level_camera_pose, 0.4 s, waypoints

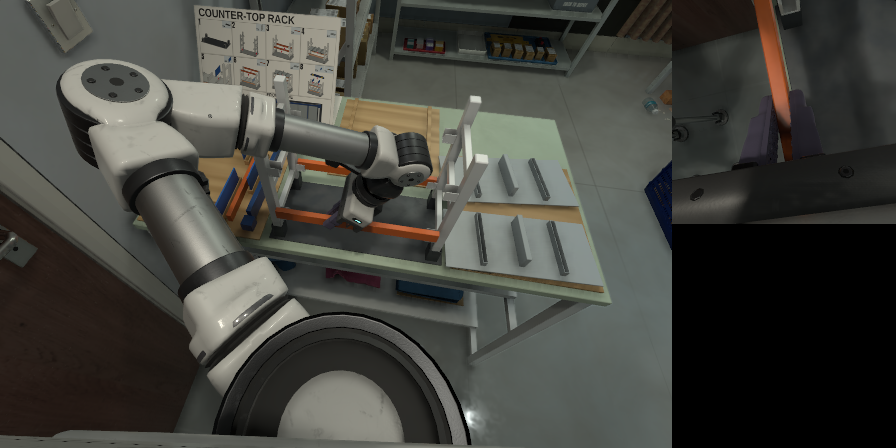R -10 530 370, -53 84 10, 19 1 98, 12. Base. Head 2 56. Camera 1453, 0 83 56, 100 0 0
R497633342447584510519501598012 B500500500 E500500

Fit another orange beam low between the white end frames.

R498632345447584510519501598000
